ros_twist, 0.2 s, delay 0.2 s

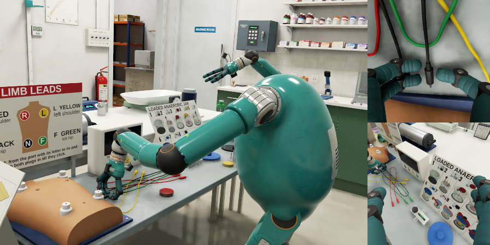R 388 -236 417, 70 51 -50, 59 -81 0, 126, tips 0 -75 146, 12 74 147, -12 74 147. L 512 384 1, 16 18 -97, -95 29 -11, 18, tips 0 18 129, 12 -17 130, -12 -17 130. Base. Camera -239 1319 558, 43 -88 -21, -89 -45 6

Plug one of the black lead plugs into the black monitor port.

right_twist: {linear: {x: 0.000, y: 0.000, z: 0.000}, angular: {x: 0.00, y: 0.00, z: 0.00}}
right_gripper: {position: 0.126}
right_thumb: {thumb_x: 0.000, thumb_y: 0.000, thumb_z: 0.000}
right_index: {index_x: 0.000, index_y: 0.000, index_z: 0.000}
right_middle: {middle_x: 0.000, middle_y: 0.000, middle_z: 0.000}
left_twist: {linear: {x: 0.002, y: -0.002, z: 0.007}, angular: {x: 0.00, y: 0.00, z: 0.00}}
left_gripper: {position: 0.007}
left_thumb: {thumb_x: 0.000, thumb_y: -0.009, thumb_z: -0.001}
left_index: {index_x: 0.000, index_y: 0.010, index_z: -0.002}
left_middle: {middle_x: 0.000, middle_y: 0.013, middle_z: -0.001}
cmd_vel: {linear: {x: 0.000, y: 0.000}, angular: {z: 0.00}}
